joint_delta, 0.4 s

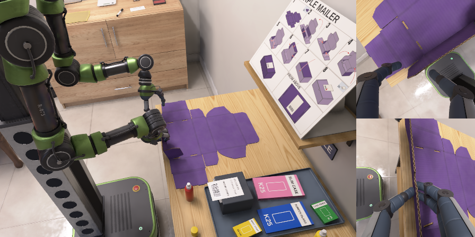R joints -18 -16 103 26 -95 6, 365 -34 46, 41 45 -80, 90 -6 43, 0, tips 0 -8 144, 12 6 146, -12 5 145. L joints -2 -16 110 33 -106 49, 368 145 73, 26 -7 -96, -68 -72 -13, 71, tips 0 36 145, 12 -37 147, -12 -67 147. Torso joints 741. Base. Camera 328 -877 945, 10 72 -68, 98 -20 -8

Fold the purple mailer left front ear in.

R499501496499502500500t500522488i500481490m500483491 L509543407390474354485t500496500i500505500m500516500
